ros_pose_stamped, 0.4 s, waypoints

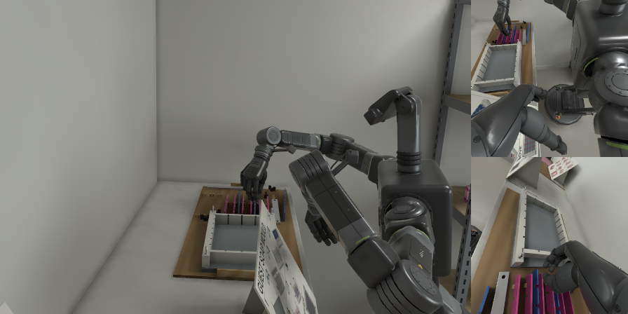R 498 -215 101, -1 -1 -100, 28 96 -1, 6, tips 15 38 123, 23 59 125, 6 58 124, -10 40 65, -21 40 59. L 187 278 202, -58 4 -81, -36 89 30, 96, tips 15 12 123, 21 -106 124, 4 -106 125, -13 -107 122, -28 -104 102. Base. Camera 196 1338 659, 23 -94 -25, -97 -25 4
right_pose: {position: {x: 0.4983, y: -0.2149, z: 0.1012}, orientation: {x: -0.144, y: -0.990, z: 0.004, w: 0.002}}
right_gripper: {position: 0.0060}
right_thumb: {thumb_x: 0.0154, thumb_y: 0.0379, thumb_z: 0.1228}
right_index: {index_x: 0.0234, index_y: 0.0595, index_z: 0.1245}
right_middle: {middle_x: 0.0060, middle_y: 0.0582, middle_z: 0.1243}
right_ring: {ring_x: -0.0097, ring_y: 0.0403, ring_z: 0.0654}
right_little: {little_x: -0.0213, little_y: 0.0395, little_z: 0.0590}
left_pose: {position: {x: 0.1870, y: 0.2780, z: 0.2021}, orientation: {x: 0.222, y: -0.926, z: -0.090, w: 0.291}}
left_gripper: {position: 0.0960}
left_thumb: {thumb_x: 0.0151, thumb_y: 0.0120, thumb_z: 0.1231}
left_index: {index_x: 0.0211, index_y: -0.1057, index_z: 0.1242}
left_middle: {middle_x: 0.0040, middle_y: -0.1062, middle_z: 0.1253}
left_ring: {ring_x: -0.0125, ring_y: -0.1069, ring_z: 0.1215}
left_little: {little_x: -0.0281, little_y: -0.1044, little_z: 0.1022}
base: {forward: 0.0000, left: 0.0000, turn_left: 0.000}

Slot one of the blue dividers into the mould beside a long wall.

right_pose: {position: {x: 0.4657, y: -0.2866, z: 0.1021}, orientation: {x: -0.361, y: -0.933, z: 0.002, w: 0.002}}
right_gripper: {position: 0.0121}
right_thumb: {thumb_x: 0.0148, thumb_y: 0.0333, thumb_z: 0.1239}
right_index: {index_x: 0.0239, index_y: 0.0604, index_z: 0.1250}
right_middle: {middle_x: 0.0061, middle_y: 0.0605, middle_z: 0.1248}
right_ring: {ring_x: -0.0097, ring_y: 0.0403, ring_z: 0.0663}
right_little: {little_x: -0.0210, little_y: 0.0392, little_z: 0.0595}
left_pose: {position: {x: 0.1867, y: 0.2778, z: 0.2020}, orientation: {x: 0.222, y: -0.926, z: -0.090, w: 0.292}}
base: {forward: 0.0000, left: -0.0001, turn_left: 0.000}
